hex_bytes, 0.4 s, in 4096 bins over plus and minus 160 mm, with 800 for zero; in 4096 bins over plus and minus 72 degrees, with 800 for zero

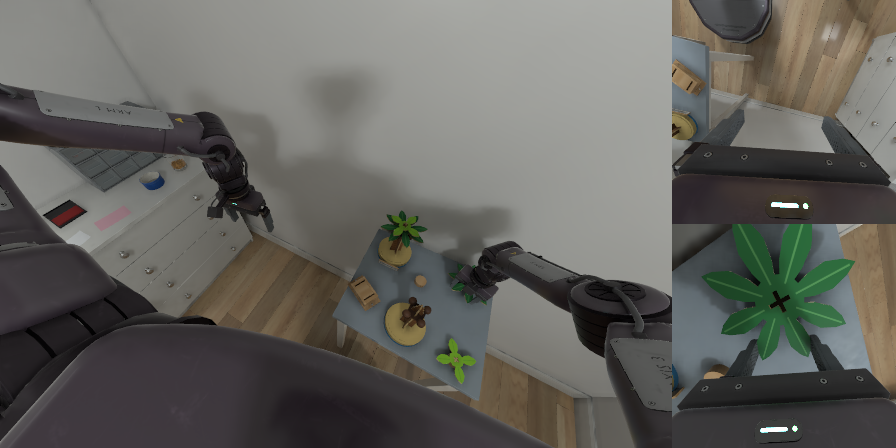R 462 804 289, 0 100 0, 63 0 -77, 70. L -248 526 401, 0 100 0, -95 0 32, 110. Base. Camera 843, 0 80 60, 100 0 0

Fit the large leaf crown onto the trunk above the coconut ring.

7687E03C77F27FD80C7408027F77FC800800800000800800800
